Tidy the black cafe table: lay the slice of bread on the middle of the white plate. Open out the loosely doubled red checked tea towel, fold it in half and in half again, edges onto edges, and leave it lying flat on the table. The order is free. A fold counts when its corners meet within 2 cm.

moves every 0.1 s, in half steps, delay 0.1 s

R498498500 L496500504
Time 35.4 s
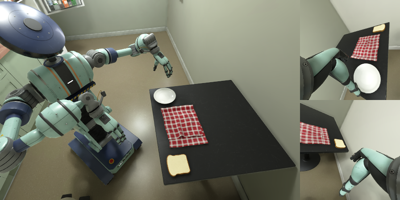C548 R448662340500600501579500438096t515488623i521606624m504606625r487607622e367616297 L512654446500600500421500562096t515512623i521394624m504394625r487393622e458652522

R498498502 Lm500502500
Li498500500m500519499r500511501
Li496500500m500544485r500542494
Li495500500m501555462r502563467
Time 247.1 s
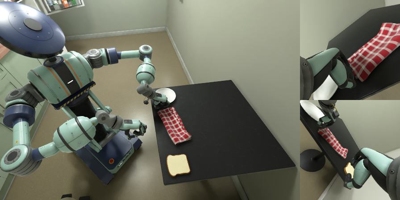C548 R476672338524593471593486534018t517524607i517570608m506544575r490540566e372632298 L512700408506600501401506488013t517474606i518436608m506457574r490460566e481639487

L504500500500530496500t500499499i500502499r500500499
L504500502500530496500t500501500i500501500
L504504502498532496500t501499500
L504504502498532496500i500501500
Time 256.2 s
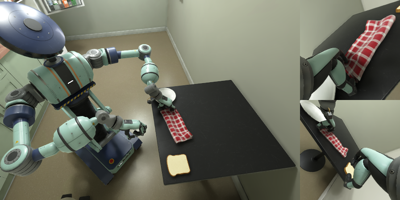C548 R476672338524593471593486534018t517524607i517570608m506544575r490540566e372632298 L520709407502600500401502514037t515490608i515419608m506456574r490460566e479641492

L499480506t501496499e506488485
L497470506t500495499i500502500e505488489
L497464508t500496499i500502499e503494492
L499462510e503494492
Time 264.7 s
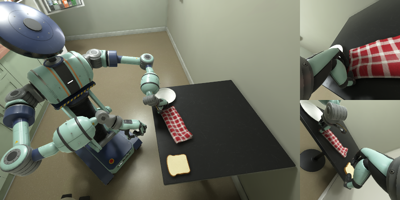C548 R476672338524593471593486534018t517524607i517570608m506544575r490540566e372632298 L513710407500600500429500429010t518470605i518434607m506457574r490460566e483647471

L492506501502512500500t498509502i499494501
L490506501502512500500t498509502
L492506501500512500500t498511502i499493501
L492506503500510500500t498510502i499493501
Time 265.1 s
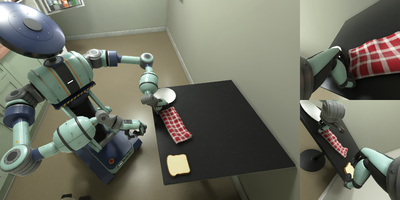C548 R476672338524593471593486534018t517524607i517570608m506544575r490540566e372632298 L512710407501600501423501436017t517475605i517430607m506457574r490460566e483647472

L492506503500508500500t499509502i499493501
L492508501500508502500t499510501i499493501
L492510501500508502500
L490510501500508502500
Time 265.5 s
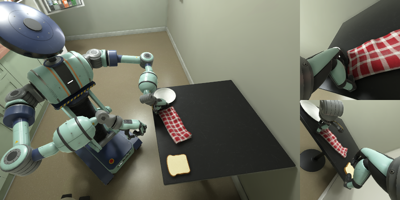C548 R476672338524593471593486534018t517524607i517570608m506544575r490540566e372632298 L511709407501600500419501441027t516482607i516423608m506457574r490460566e483646474

L490512501500508502500t500501500i500501500e503498486
L492512501500506502500t501497499i501504499m500500498r500500498e502500484
L494510503502504500500t501496499i501506499m500500497r500500497e501508486
L494510505502502500500t500496499i501506499m500500497r500500497
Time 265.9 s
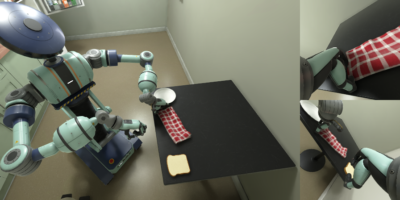C548 R476672338524593471593486534018t517524607i517570608m506544575r490540566e372632298 L510710406500600499416499446028t516482607i516422607m506457574r490460566e483645475

L496508504m500500497r500500497
Li500501500m500500497r500500497
Li500500501m500500497r500500497
Lt500500501r500499499
Lm500499500
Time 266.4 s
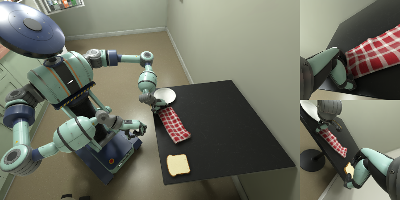C548 R476672338524593471593486534018t517524607i517570608m506544575r490540566e372632298 L510710407500600499416500446021t516478605i517427606m506457568r490460560e483645475

Lm500500502r500500502
hold
L498502502m500500502r500500502
L498494502m500500502r500500502
L498486504
L497480506
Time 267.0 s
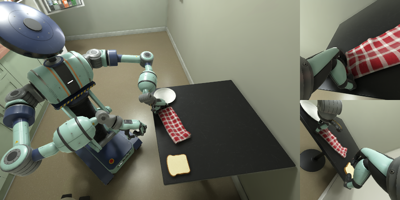C548 R476672338524593471593486534018t517524607i517570608m506544575r490540566e372632298 L510710407500600500416500446021t516478606i517427607m506456571r490459563e483645475

L497474510m500500501r500500501
L497472514
L497468512t500504500i500497500m500500502r500500502
L497466510i499496500m500500502
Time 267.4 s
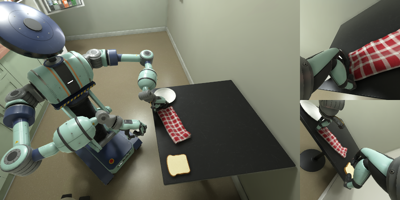C548 R476672338524593471593486534018t517524607i517570608m506544575r490540566e372632298 L510705408500600500416500446022t516479606i517427607m506456572r490459564e483643478

L499474506
L498486504
hold
hold
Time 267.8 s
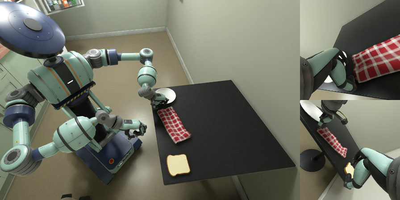C548 R476672338524593471593486534018t517524607i517570608m506544575r490540566e372632298 L510700410500600500416500446027t516482606i516423607m506456574r490459566e483641479

L498500500500502500500
L500498500502510498500t500496500i500504500
L502498500502520496500t500495500
L502498500502524496500i500505500
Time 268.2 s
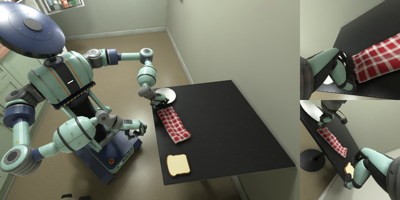C548 R476672338524593471593486534018t517524607i517570608m506544575r490540566e372632298 L510700409501600500413501451025t516481606i516425607m506456574r490459566e483641480

L502498500502526496500i500505500
L504498500502526496500i500505500e500494502
L504500500502526496500t500499500
L504500500500526496500t500498500
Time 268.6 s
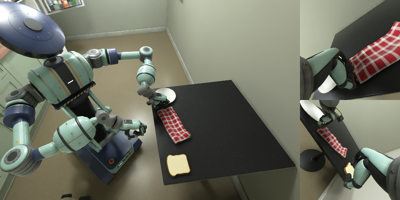C548 R476672338524593471593486534018t517524607i517570608m506544575r490540566e372632298 L512700409504600502405504468018t516477606i517431607m506456574r490459566e482640483

L502502500500526496500t500499500i500501500
L502502502502524496500t501497499i501504499m500500498r500500498
L502504500502524496500t501499500i500500501m499500500r500501500
L504504500500526496500m500500501
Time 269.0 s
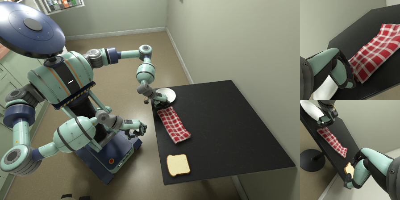C548 R476672338524593471593486534018t517524607i517570608m506544575r490540566e372632298 L513701409507600501401507487014t517475606i518434607m506456573r490459565e481640488

L504506502500526496500i499498501
L504506502499524494500r500500501
L504506500500524496500
L500504500498516498500
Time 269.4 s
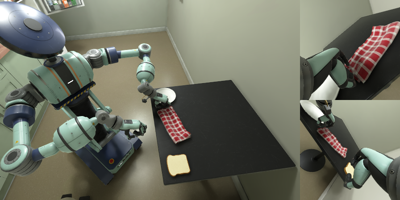C548 R476672338524593471593486534018t517524607i517570608m506544575r490540566e372632298 L514702409510599500401510506015t517475606i517432608m506457575r490460566e479640492

hold
hold
hold
L500508500500502500500
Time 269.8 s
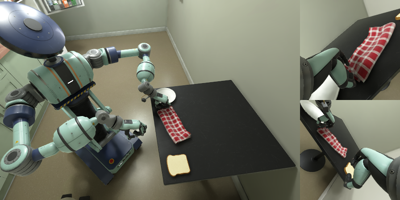C548 R476672338524593471593486534018t517524607i517570608m506544575r490540566e372632298 L514703409511599499401511510015t517475606i517432608m506457575r490460566e478640495

L502518500500506500500
L502524500
L500522500
L498520500e508508477
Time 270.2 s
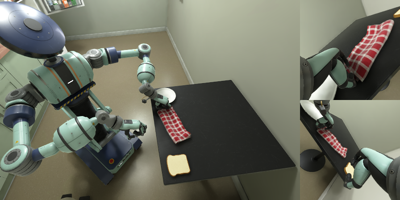C548 R476672338524593471593486534018t517524607i517570608m506544575r490540566e372632298 L515707408511599499401511513015t517475606i517432608m506457575r490460566e478641495

L498516500500500502500e508504479
L498510500500500504500
L498508502501500506500t500501500i500498499
L500508504501496506500t500502501
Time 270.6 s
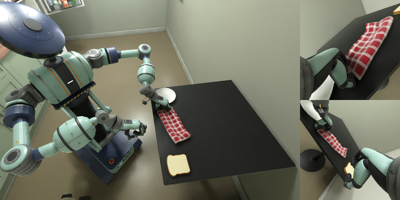C548 R476672338524593471593486534018t517524607i517570608m506544575r490540566e372632298 L515710408509600499401509513015t517474606i517432608m506457575r490460566e479641494

L500508504501490506500i500497500
L502508504502488504500t499504502i499496501
L503508506502488504500t499504501i499496501
L503508506500490504500t499506501i499494501
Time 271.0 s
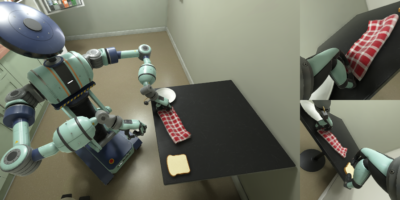C548 R476672338524593471593486534018t517524607i517570608m506544575r490540566e372632298 L515710408505600500400505507018t517476606i517430607m506456575r490460566e479641492

L503508506500490504500
L503508506502492502500t499507502i499492502
L503508506502492502500t499507502i499492502
hold
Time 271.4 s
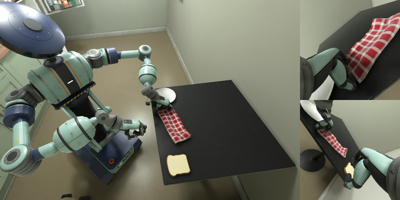C548 R476672338524593471593486534018t517524607i517570608m506544575r490540566e372632298 L516710409504600500400504501024t516480606i517426607m506456575r490460566e480642491

Li499495502
Lt500500499i500501501m500500499r500500499
Lt500496499i500505499m500500497r500500498
L496510504i500506499r500500497
L496502504m500500497r500500497
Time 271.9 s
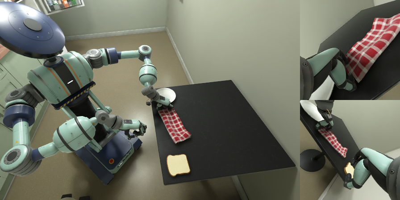C548 R476672338524593471593486534018t517524607i517570608m506544575r490540566e372632298 L517710409503600500400503499025t516481606i516425607m506456573r490460565e480642490

L496494504t500497500i500503500m500500497r500500497
L498488504i500501501m500500497r500500497
L498484502t501499500m500500497r500500497
L498480504m500500497r500499498
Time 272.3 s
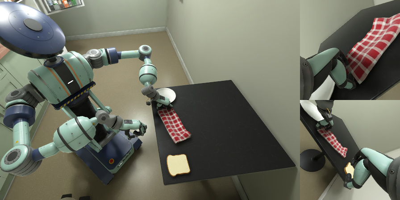C548 R476672338524593471593486534018t517524607i517570608m506544575r490540566e372632298 L517709409503600500400503499019t516477606i517429606m506456569r490460561e480641491

L497476506t500503501i499498501m500500506r500500505
L497468508t500505501i500496501m500500506
L499470506m500500506r500500505
L498482504t500502500i500498500
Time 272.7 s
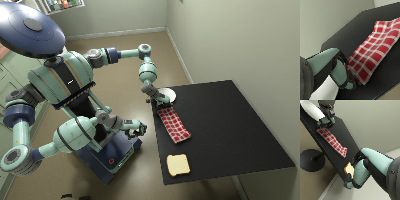C548 R476672338524593471593486534018t517524607i517570608m506544575r490540566e372632298 L516704410503600500400503499022t517479607i517427608m506457573r490460564e479640492

hold
hold
L498484502
L500472504
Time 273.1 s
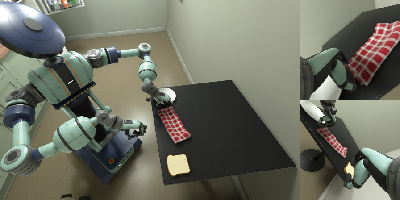C548 R476672338524593471593486534018t517524607i517570608m506544575r490540566e372632298 L516702410503600500400503499025t517481607i517425608m506457574r490460566e479639493

L503468506
L507474505500502500500
L519484504500516500500
L533494505500530500500
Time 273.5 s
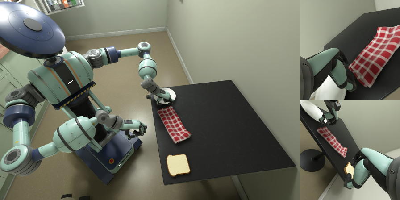C548 R476672338524593471593486534018t517524607i517570608m506544575r490540566e372632298 L517696411503600500400503499025t517481607i517425608m506457574r490460566e479637494

L539500506500538500500
L539500506500538500500
L539502506500538500500
L539502504500538500500
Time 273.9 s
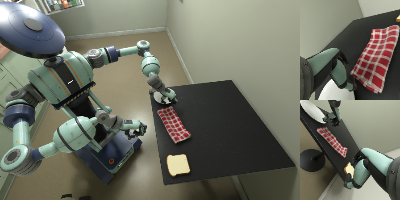C548 R476672338524593471593486534018t517524607i517570608m506544575r490540566e372632298 L525696412502600500403502524025t517481607i517425608m506457574r490460566e477636499

L539504504500538502500
L539504504500538502500
L539504506498538500500
L537506506500538500500
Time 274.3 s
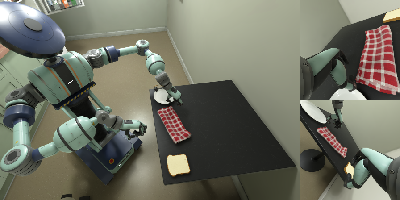C548 R476672338524593471593486534018t517524607i517570608m506544575r490540566e372632298 L534697413501600500414501550025t517481607i517425608m506457574r490460566e476636501

L537508506500538500500e515502468
L536508502500540500500
L539508504500540500500
L537510504500540500500
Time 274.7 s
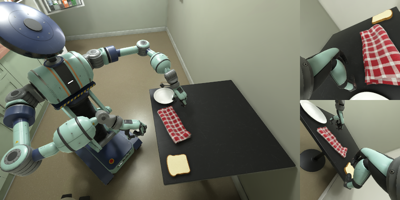C548 R476672338524593471593486534018t517524607i517570608m506544575r490540566e372632298 L543698414501600499431501573025t517481607i517425608m506457574r490460566e477636499

L537510506500538500500
L537510504500538500500
L537512506502540500500
L533512505502536500500
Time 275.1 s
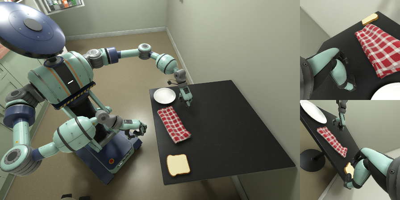C548 R476672338524593471593486534018t517524607i517570608m506544575r490540566e372632298 L552700414500600499454501589025t517481607i517425608m506457574r490460566e480640491

L516506502500522500500
L502502502
L496496504500502498500
L494496503
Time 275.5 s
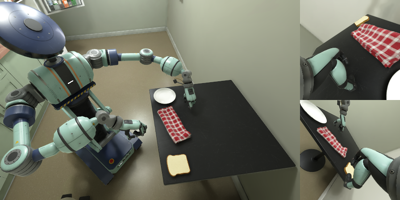C548 R476672338524593471593486534018t517524607i517570608m506544575r490540566e372632298 L557703415500600500470500595025t517481607i517425608m506457574r490460566e482643482

L496498500500500500500
hold
hold
hold
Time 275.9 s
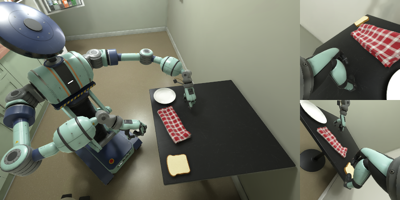C548 R476672338524593471593486534018t517524607i517570608m506544575r490540566e372632298 L557703415500600500471500596025t517481607i517425608m506457574r490460566e482643481

L494496503
L488496499500496500500t499503501i499497500
L475498495500490500500t499507505i499493505
L463496490500486498500t499507505i499492506
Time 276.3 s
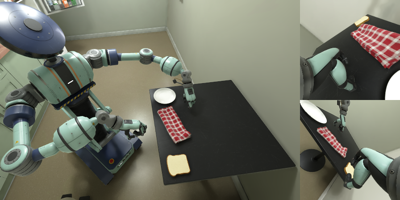C548 R476672338524593471593486534018t517524607i517570608m506544575r490540566e372632298 L556702414499600500469500595027t516482607i516424608m506457574r490460566e482643482

L459496488502484498500i499495505
L457496488500484500500t499503503
L457498488500484500500e500488504
L459498488500484500500e500492500
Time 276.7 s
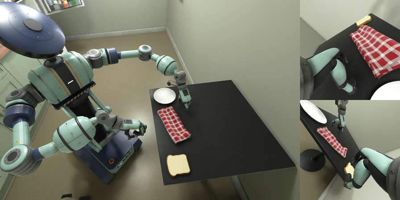C548 R476672338524593471593486534018t517524607i517570608m506544575r490540566e372632298 L548702412500600500458500591037t515489613i515417614m506457574r490460566e480641490

L463496488500486500500e502494496
L471498493500490500500e505502487
L486500497500494500500e506508481
hold
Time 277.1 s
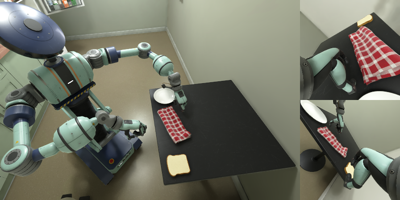C548 R476672338524593471593486534018t517524607i517570608m506544575r490540566e372632298 L542702409500600500450500587037t515489614i515417614m506457574r490460566e479638494

L496500502
hold
hold
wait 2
L494504501496506498500
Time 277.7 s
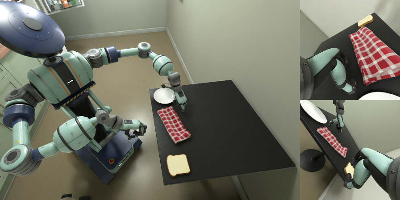C548 R476672338524593471593486534018t517524607i517570608m506544575r490540566e372632298 L541703409500600500449500586037t515489614i515417614m506457574r490460566e479638495

L492512499494512497500
L490518499496514496500
L490518497498514498500
L488516497498512500500
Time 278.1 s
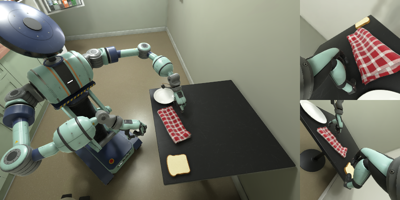C548 R476672338524593471593486534018t517524607i517570608m506544575r490540566e372632298 L541705409502600497456503590037t515489614i515417614m506457574r490460566e478640495

L486510497500510500500
L486504497500506500500
L486502497t501500500
L488502497t502500500
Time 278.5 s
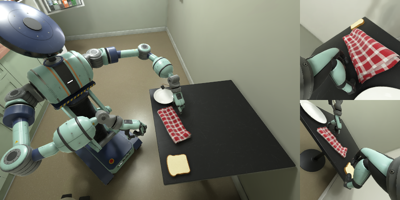C548 R476672338524593471593486534018t517524607i517570608m506544575r490540566e372632298 L539707408502600497462504593037t514489613i515417614m506457574r490460566e478641495

L488502497
L488502497t502500500
L488502497
L488502499t502501500
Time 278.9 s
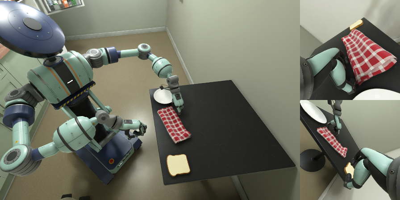C548 R476672338524593471593486534018t517524607i517570608m506544575r490540566e372632298 L537707407502600497463504593037t514489613i515417614m506457574r490460566e478641495

L490502499
L492500501t502501501
hold
Lt502501501
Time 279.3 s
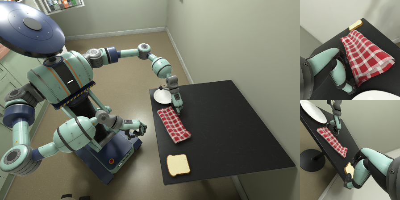C548 R476672338524593471593486534018t517524607i517570608m506544575r490540566e372632298 L535707406502600497463504593037t515489613i515417614m506457574r490460566e478641495

Lt502501501
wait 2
L498500502
L500500502
L502500504
L503500506t501502500
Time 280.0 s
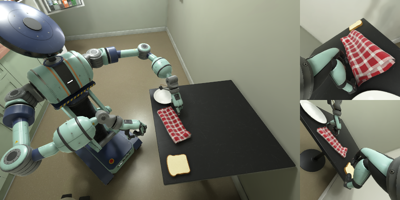C548 R476672338524593471593486534018t517524607i517570608m506544575r490540566e372632298 L536707406501600497463504593037t516489614i515417614m506457574r490460566e478641495

L505498506
L511496507t499501500
L513490507500500500500t498501500
L515482506t498499500
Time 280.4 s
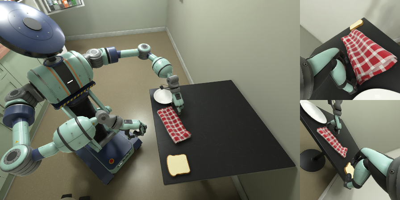C548 R476672338524593471593486534018t517524607i517570608m506544575r490540566e372632298 L538707407501600497462503593038t517490614i515417614m506457574r490460566e478641495

L517478508
L511484505
hold
hold
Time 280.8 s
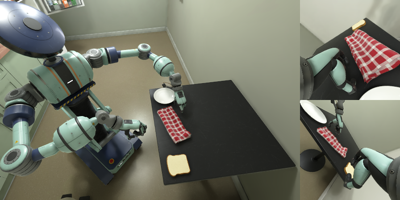C548 R476672338524593471593486534018t517524607i517570608m506544575r490540566e372632298 L541704409501600497462503593038t515489614i515417614m506457574r490460566e478641494

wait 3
L496498502
hold
hold
L494496501500496500500t500498497i501502497
L490494499500492500500t500495493i501505493
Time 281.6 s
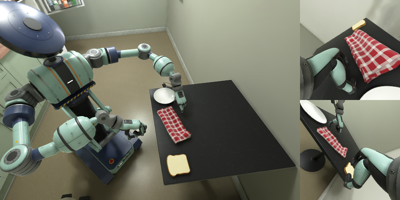C548 R476672338524593471593486534018t517524607i517570608m506544575r490540566e372632298 L541704409501600497462503593037t515489614i515417614m506457574r490460566e478640494

L486492499502486500500t501492493i501508494
L484490498502482502500t501490496i501509497
L481492496502478502500t502490499i502510500
L477496496504476500500t501494500i500501500e507490487
